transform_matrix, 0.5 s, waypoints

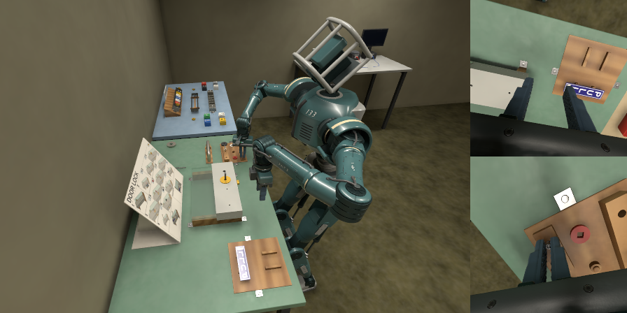R 339 -260 30, 0 1 -100, 97 -25 0, 8. L 354 251 226, 0 0 -100, 0 100 0, 42. Base. Camera 531 906 887, -10 -80 -59, -99 14 -1
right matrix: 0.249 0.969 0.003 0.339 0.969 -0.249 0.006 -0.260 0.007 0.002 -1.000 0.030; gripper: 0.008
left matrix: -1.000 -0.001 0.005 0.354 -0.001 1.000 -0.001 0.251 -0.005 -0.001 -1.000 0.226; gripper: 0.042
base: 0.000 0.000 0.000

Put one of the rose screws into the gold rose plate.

right matrix: 0.249 0.969 0.004 0.354 0.969 -0.249 0.007 -0.231 0.008 0.002 -1.000 0.091; gripper: 0.000
left matrix: -1.000 -0.002 0.002 0.354 -0.002 1.000 -0.003 0.251 -0.002 -0.003 -1.000 0.226
